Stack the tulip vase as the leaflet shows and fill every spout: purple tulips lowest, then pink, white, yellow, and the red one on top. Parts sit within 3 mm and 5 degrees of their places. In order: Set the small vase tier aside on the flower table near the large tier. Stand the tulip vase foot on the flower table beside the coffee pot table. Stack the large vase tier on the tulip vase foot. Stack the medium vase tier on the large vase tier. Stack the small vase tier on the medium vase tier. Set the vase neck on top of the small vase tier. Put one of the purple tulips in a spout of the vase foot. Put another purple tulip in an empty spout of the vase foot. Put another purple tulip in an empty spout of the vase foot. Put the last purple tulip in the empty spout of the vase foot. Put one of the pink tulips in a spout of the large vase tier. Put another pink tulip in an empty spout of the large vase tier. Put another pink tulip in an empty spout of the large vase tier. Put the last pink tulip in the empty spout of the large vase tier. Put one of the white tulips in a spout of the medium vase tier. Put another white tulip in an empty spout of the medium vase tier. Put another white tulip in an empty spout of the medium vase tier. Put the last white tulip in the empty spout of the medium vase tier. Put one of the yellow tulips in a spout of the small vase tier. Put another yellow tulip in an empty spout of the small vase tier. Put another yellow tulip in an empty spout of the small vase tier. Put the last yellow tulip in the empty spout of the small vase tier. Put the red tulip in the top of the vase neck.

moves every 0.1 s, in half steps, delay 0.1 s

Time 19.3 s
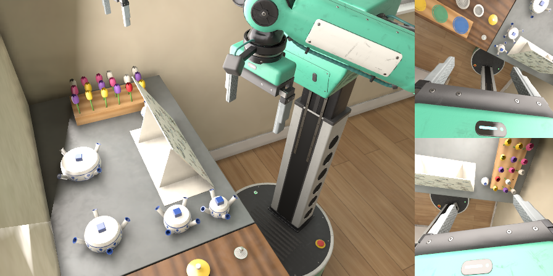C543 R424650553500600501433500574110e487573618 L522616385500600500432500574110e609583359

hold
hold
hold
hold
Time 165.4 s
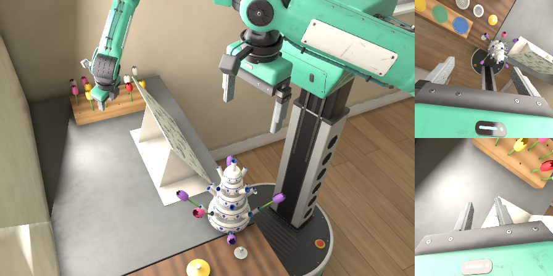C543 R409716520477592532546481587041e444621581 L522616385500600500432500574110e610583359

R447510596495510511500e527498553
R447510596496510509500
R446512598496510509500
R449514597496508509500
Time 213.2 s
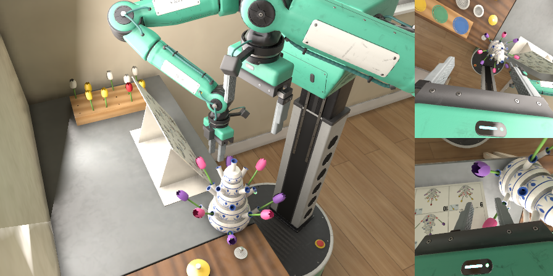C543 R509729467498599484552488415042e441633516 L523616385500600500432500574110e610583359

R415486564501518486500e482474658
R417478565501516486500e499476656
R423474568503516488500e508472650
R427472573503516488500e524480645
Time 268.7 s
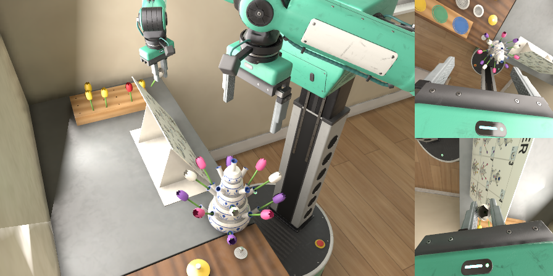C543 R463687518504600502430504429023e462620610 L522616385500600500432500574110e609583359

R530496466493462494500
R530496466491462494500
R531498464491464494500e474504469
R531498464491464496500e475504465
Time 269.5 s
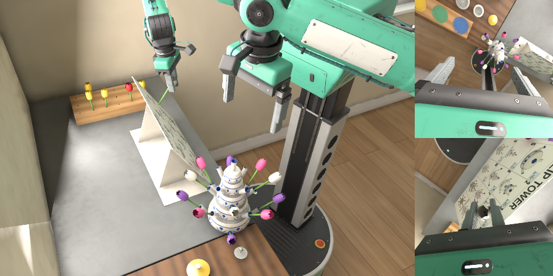C543 R475687503514599495477498403023e452623597 L522616385500600500432500574110e609583359

R535506465489464495500
R533508465488464497500
R533508465486464497500
R534510467486464497500
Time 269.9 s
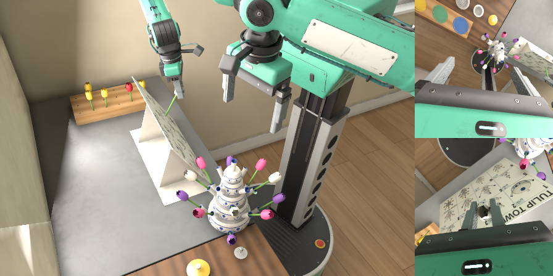C543 R482689495519598492505491401023e448625590 L522616385500600500432500574110e609583359

R538510468486464497500
R541512466486464497500
R543514467486464499500
R543518467486464499500
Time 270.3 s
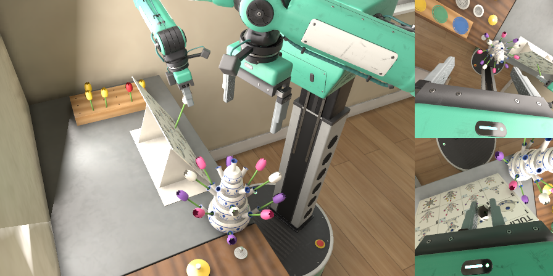C543 R490691488524596488531481407023e444628582 L522616385500600500432500574110e609583359

R547518466484466498500
R550520469484466498500e487518452
R556522470484464500500
R561524469484466500500
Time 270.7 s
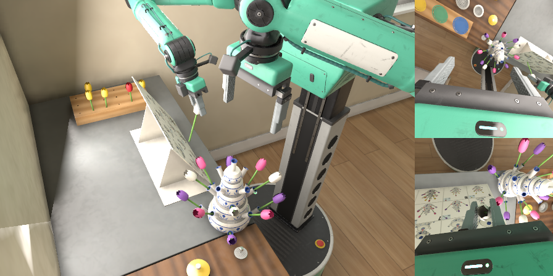C543 R499696481529594485553471421023e441633572 L522616385500600500432500574110e609583359

R567528468484466500500
R570530471484466500500
R572532474488474499500
R569530475492486500500
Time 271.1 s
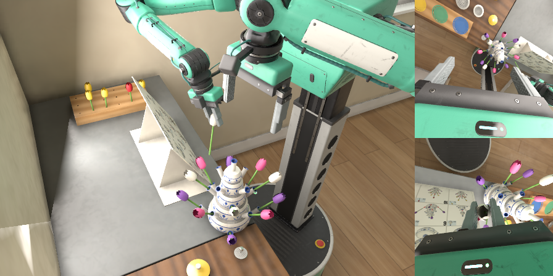C543 R513702474533593482572463441023e440640559 L523616385500600500432500574110e609583359

R555524482496494501500
R540516489498498500500
R519508496
hold
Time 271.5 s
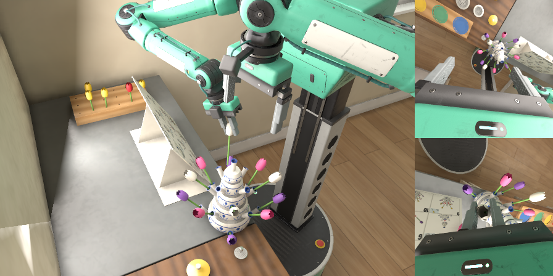C543 R525707470535592481576461448023e441648547 L523616385500600500432500574110e609583359

R501498502
hold
hold
R504504501502498499500
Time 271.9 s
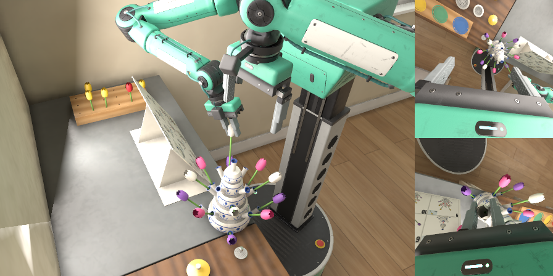C543 R525708470535592481575460448023e441649546 L523616385500600500432500574110e609583359

R503506503505496497500
R503506503505496495500
R503506503
R502508499502500499500
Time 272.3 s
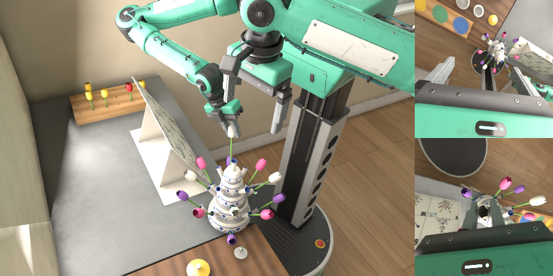C543 R526709470538591484576460448023e441649545 L523616385500600500432500574110e609583359

R502512492
R503514488
R503518486
R500520484
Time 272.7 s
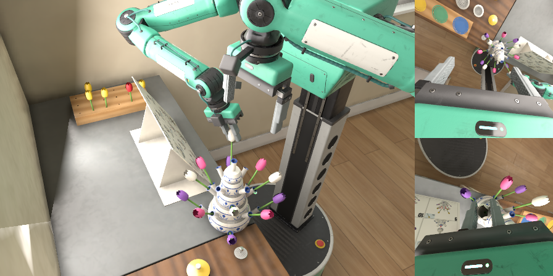C543 R526712468538591485575460448023e442651544 L523616385500600500432500574110e609583359

R500520484
R500520484
R502522484
R501520488
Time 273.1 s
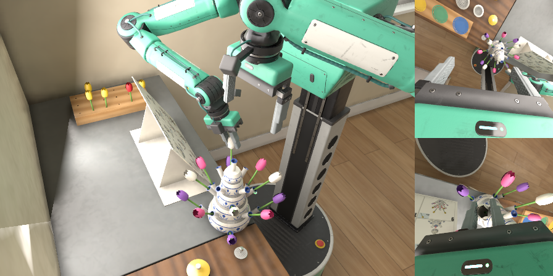C543 R526717464538591485575460448023e443653540 L523616385500600500432500574110e609583359

R502514490
R501506494
hold
hold
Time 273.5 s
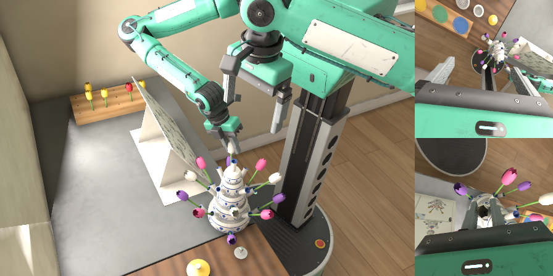C543 R526719462538591485575460448023e443655539 L523616385500600500432500574110e609583359

hold
R502500500500500500525
hold
hold
hold
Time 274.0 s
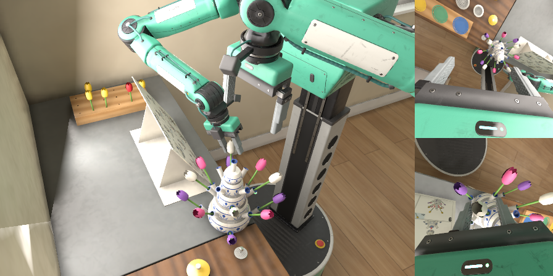C543 R526720462538591485575460448048e443655538 L523616385500600500432500574110e609583359

R499490504
R490474506
R484456509
R477444511
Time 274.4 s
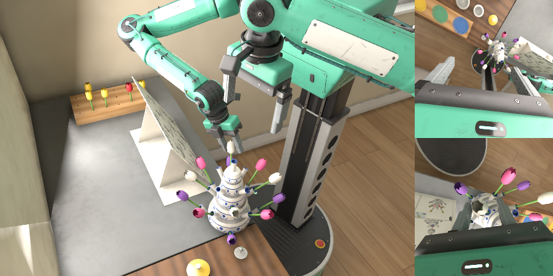C543 R525717462538591485575460448048e443654539 L523616385500600500432500574110e610583359

R462444520502502499500
R439454533505506497500e487446565
R423470548509510496497
R418484563512512494500
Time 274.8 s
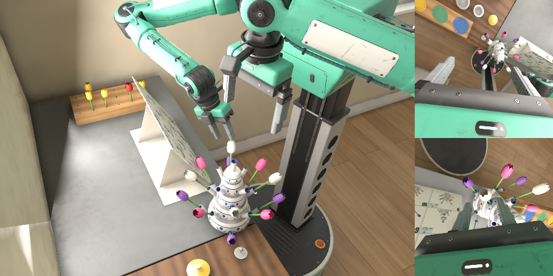C543 R516706466539591486574460446048e440644548 L523616384500600500432500574110e610583359

R421492576514514495496
R427494584514516495500
R434492589515516495500
R437492592515516495500
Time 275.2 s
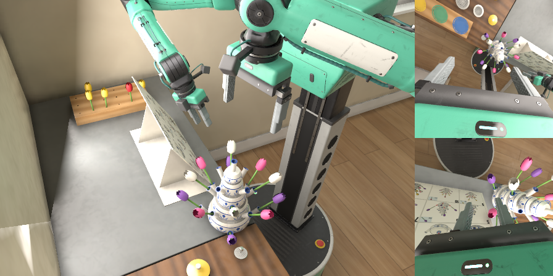C543 R499704481541591490566463435043e442636572 L522616385500600500432500574110e610583359

R439494593515518495500
R439496595517518496500
R439496595518518494500
R441496593518518494500
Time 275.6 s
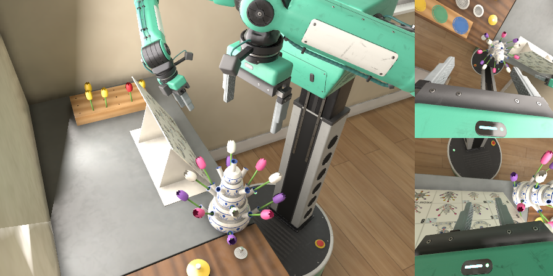C543 R485703501543590495555469423043e451629594 L523616385500600500432500574110e610583359

R439498593517518496500
R439500593519516496500
R441500593519516496500
R441500593519516498500
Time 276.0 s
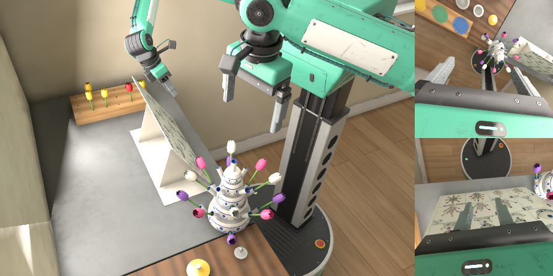C543 R471703521547588500543477413043e460624608 L522616385500600500432500574110e609583359

R441502595517516498500
R441504595517516498500
R439506593517516498500
R440512591517516498500
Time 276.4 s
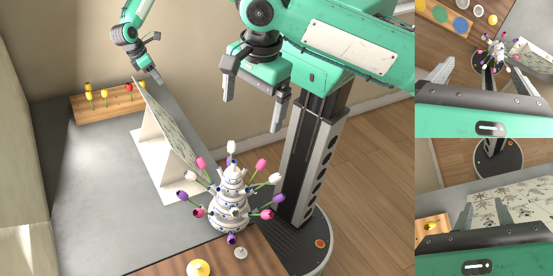C543 R458703542549587505532488406043e468619617 L522616385500600500432500574110e609583359

R439522586517514498500
R440534582516512500500
R441548577514512501500
R443560569512510501500
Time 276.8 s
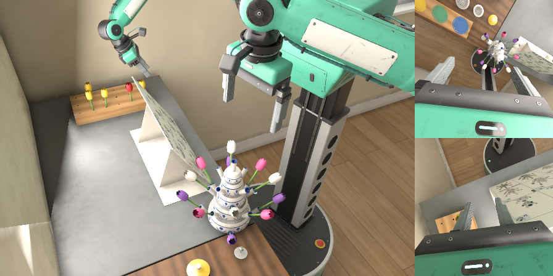C543 R444708560552585510521499402043e470618618 L522616385500600500432500574110e609583359

R449566560510508500500
R456566549508506500500
R465556535
R478542524501500502500
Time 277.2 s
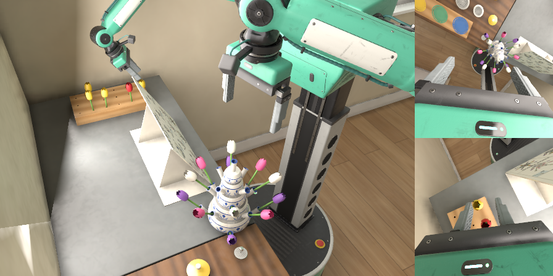C543 R432722574553584513514506401043e465622613 L522616385500600500432500574110e609583359

R489524514e485508484
Re490502491
hold
R502498499
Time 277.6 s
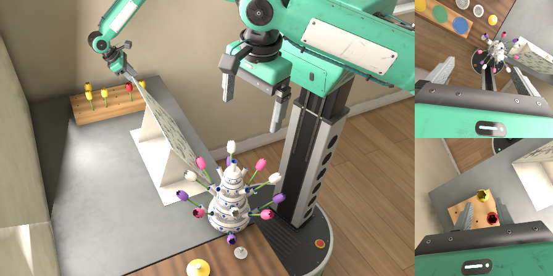C543 R429728577553584513514507401043e462624610 L522616385500600500432500574110e610583359

hold
R508506502
R517518506
R525530508500500498497
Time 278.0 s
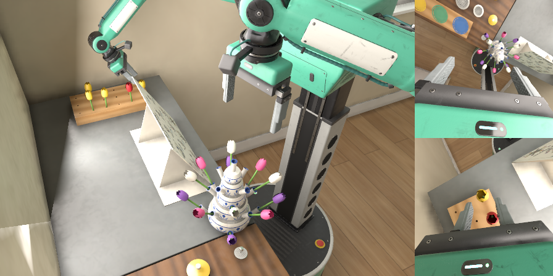C543 R429728577553584513514507401043e462624610 L522616385500600500432500574110e610583359

R529536509
R527536506500500500497
R523532505
R521526505500502500497
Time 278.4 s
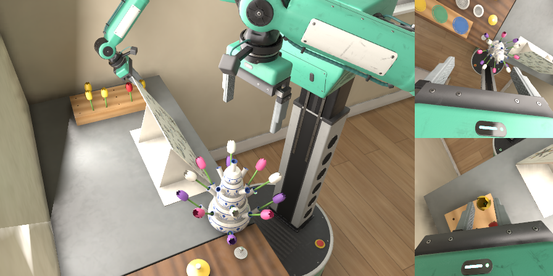C543 R434736579554583513514507401037e462626610 L522616385500600500432500574110e610583359

R519522505
R514516503500500500497
hold
R502498499500500502497
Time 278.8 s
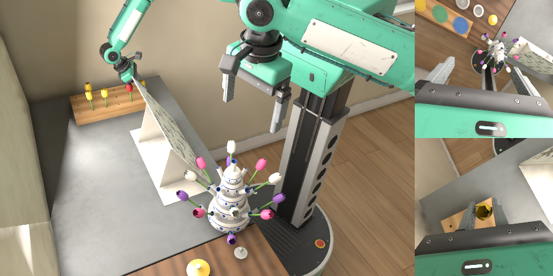C543 R437741580554583513513507401031e461627609 L522616385500600500432500574110e610583359

hold
R502496499500500500497
hold
R502498500
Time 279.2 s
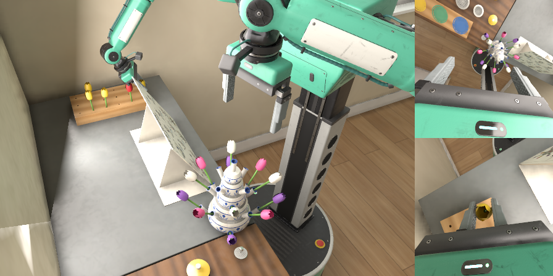C543 R437741580554583513513507401028e461627609 L522616385500600500432500574110e610583359

R502490500
R502472499
R503452497
R505436495
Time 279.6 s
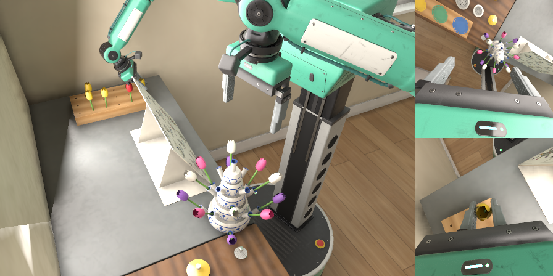C543 R437739580554583513514507401026e462626610 L522616385500600500432500574110e610583359

R513428489
R527424480498498501497
R545428463495498503496
R563436449495498505509
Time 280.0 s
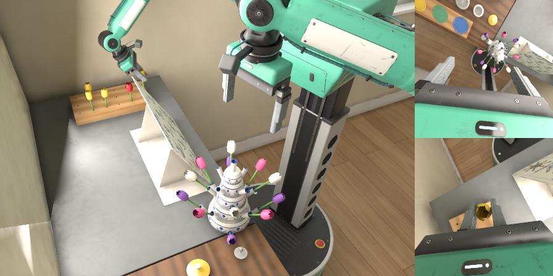C543 R440725577553584513514506401026e468620616 L522616385500600500432500574110e610583359

R572446439495498505497e531486528
R574454431493498504496e522494520
R571458424492496506509e514498511
R566462419492496506497
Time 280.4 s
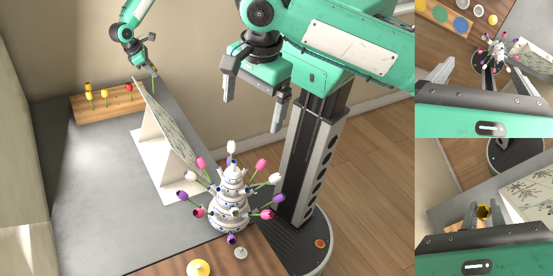C543 R453713565549587510516503401024e475616622 L523616385500600500432500574110e609583359

R563468416492496506500
R558472411490496506509
R553476406490496508500
R551478403490496508500
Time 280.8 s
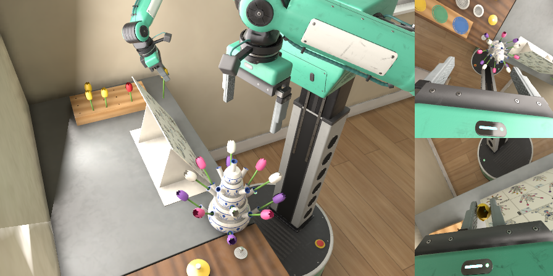C543 R466707547544590507519498402024e474616622 L522616385500600500432500574110e609583359

R547480402489494510500
R545482402489494510500
R545484402489496510500
R546486400491496510500
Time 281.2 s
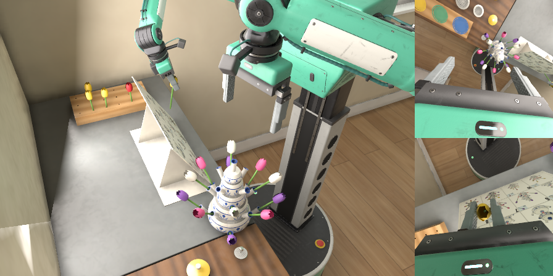C543 R476703526537593502523492403024e464621613 L522616385500600500432500574110e609583359

R544486399491494510500e434530413
R544486401489494510500e438524403
R545486402489494510500
R548488400489494510500
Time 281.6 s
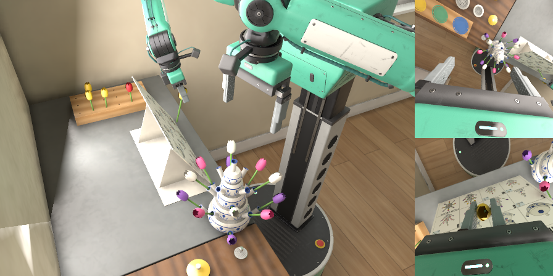C543 R485700505530595497528488405024e451627596 L522616385500600500432500574110e609583359

R551488403491494512500
R553486406491494512500
R558484409489494512500
R563484414489494512500e477520367
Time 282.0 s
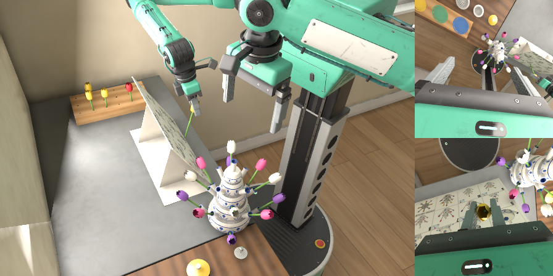C543 R496698483522597492533484407024e441634570 L522616385500600500432500574110e609583359

R572484422491494512500e486514359
R578486430493494513500
R588486438491494510500
R596490450491494510500
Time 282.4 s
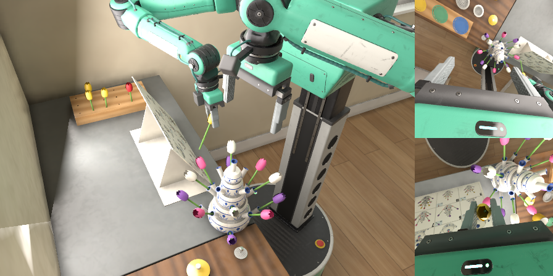C543 R510694466514598486539481410024e438637540 L523616385500600500432500574110e610583359

R599494463493494511500
R602500475493494511500
R600504486494496507500
R592508495497498505500
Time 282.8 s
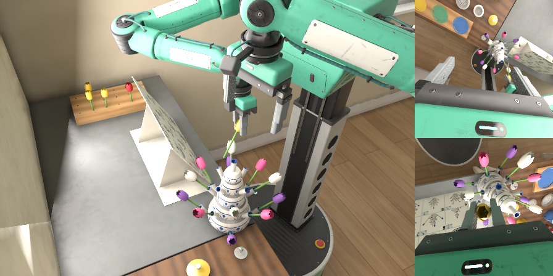C543 R531693457507598481544480413024e445642510 L523616385500600500432500574110e610583359

R574508499
R551508500
R530504503
R512502503498500500500
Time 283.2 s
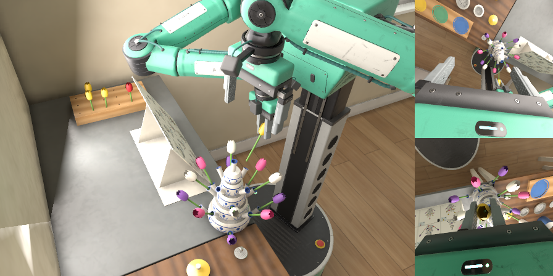C543 R548695456504598480545480413024e456647492 L523616384500600500432500574110e610583359

hold
R499498504
hold
hold
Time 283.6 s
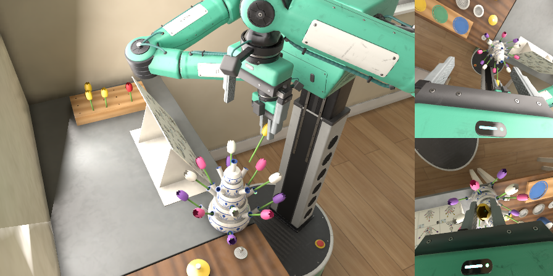C543 R549696456505598479545479413024e457648490 L523616385500600500432500574110e610583359

hold
R499500506
hold
hold
R501500504
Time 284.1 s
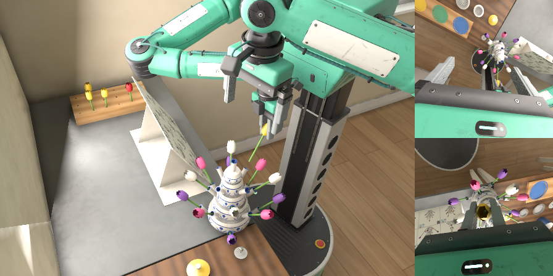C543 R549696456505598479545479413024e457648491 L523616384500600500432500574110e610583359

hold
hold
R499504498500498498500
R497510493501498494500
R494514492501498494500
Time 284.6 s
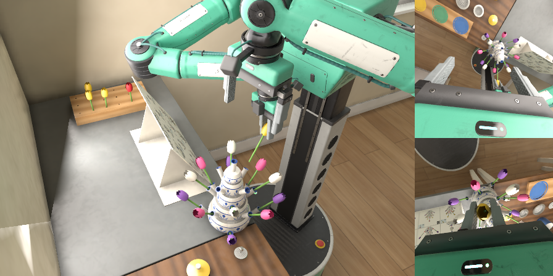C543 R549696456505598479546479414024e457648491 L523616384500600500432500574110e610583359

R492516492501498494500
R492518492
R492520492
R492518492
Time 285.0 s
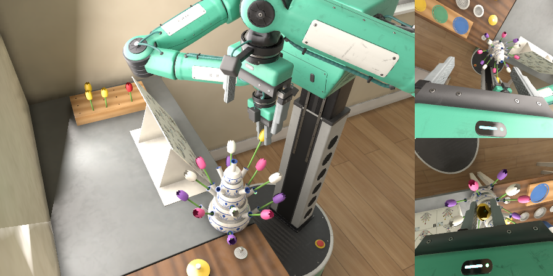C543 R547700453509598481546478414024e455650495 L523616384500600500432500574110e610583359

R488520489
R486522489500500500509
R484522488
R486522489
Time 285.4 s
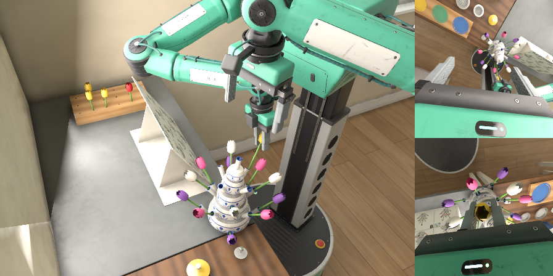C543 R545704451510598481546478414026e454651497 L523616385500600500432500574110e610583359

R490518491
R496510499500500500497
R500502502
R501498502500500500497
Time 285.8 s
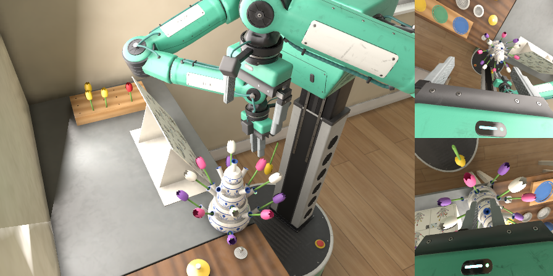C543 R543708449509598481546479414021e454652499 L523616384500600500432500574110e609583359

hold
R501498502500500500497
hold
R500498502500500500497
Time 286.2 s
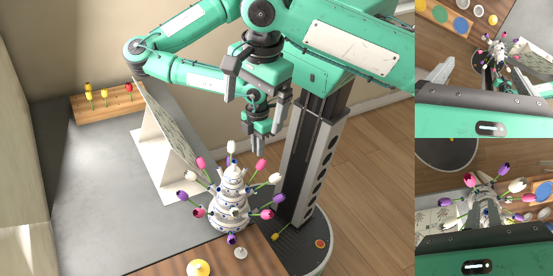C543 R543708449509598481546479414015e454652499 L523616384500600500432500574110e610583359

hold
R501500502500500500497
hold
R501498502500500500497
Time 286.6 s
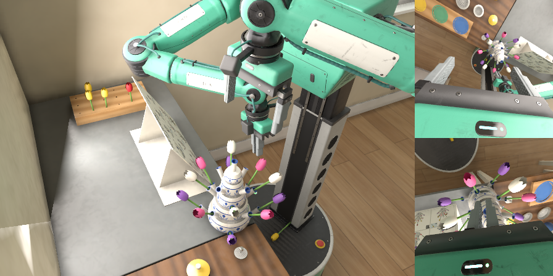C543 R543708449510598481546479414009e454652499 L523616385500600500432500574110e610583359

hold
R499498504500500500497 B499500500
B494500500
B484500500
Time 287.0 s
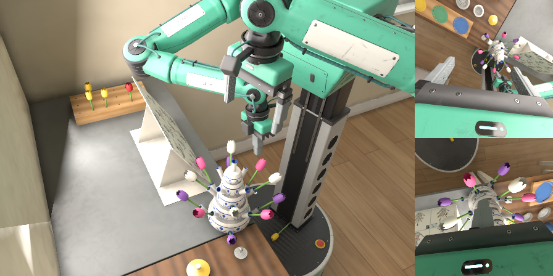C543 R543708449510598482546479414000e454652499 L523616384500600500432500574110e610583359

R505498505 B473500500
B462500500
B453500500
B445500499
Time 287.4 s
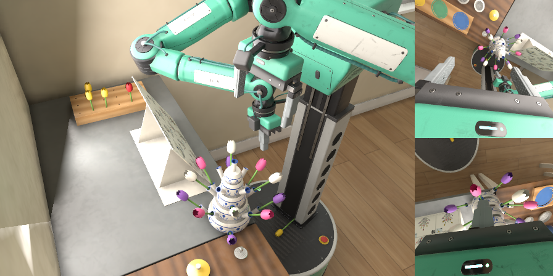C543 R550708456510598482546479414000e461652506 L530616391500600500432500574110e618583366

B439500499
B436500500
B433500500
B432500500
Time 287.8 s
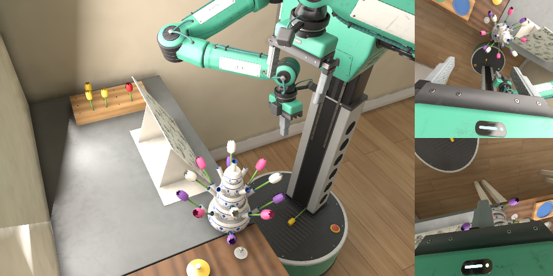C543 R569708474510598482546479414000e480652523 L549616409500600500433500574110e636583383

B432500499
B435500499
B440500500
B447500500
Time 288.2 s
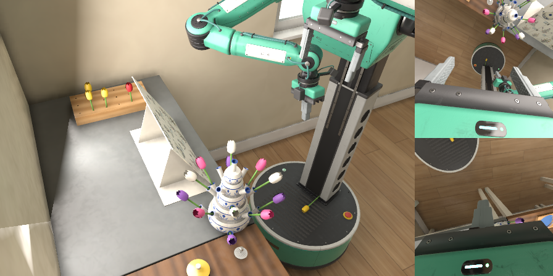C543 R590708493509598481546479414000e501652543 L570616429500600500433500574110e657583402

B454500500
B463500500
B473500500
B484500500
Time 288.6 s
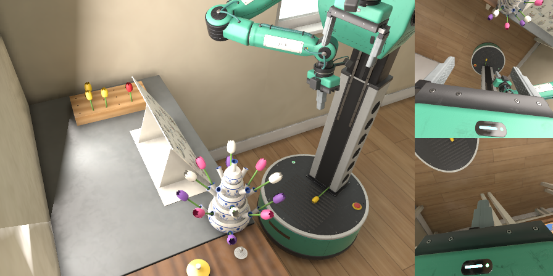C543 R605708507509598481546479414000e516652557 L585616442500600500433500574110e671583416

hold
hold
hold
hold
